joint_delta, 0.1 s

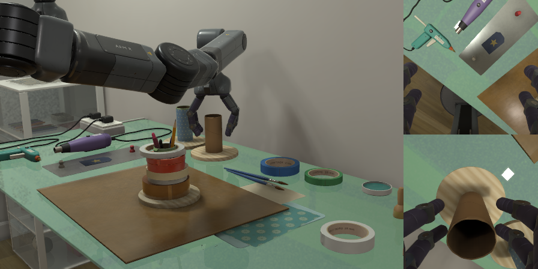R joints 65 42 -39 44 -127 97 81, 754 -476 81, 0 0 -100, 0 100 0, 75, tips 22 -47 176, 22 47 176, -22 47 176, -22 -47 176. L joints 105 21 -91 74 -77 98 -36, 616 -32 297, 0 0 -100, 0 -100 0, 151, tips 22 88 176, 22 -88 176, -22 -88 176, -22 88 176. Torso joints 546. Camera -786 -732 457, 95 18 -24, 18 -98 -3

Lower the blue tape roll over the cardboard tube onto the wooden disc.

R506501499502500507501501t500500500i500500500m500501500r500500500 L500501500501500500500500
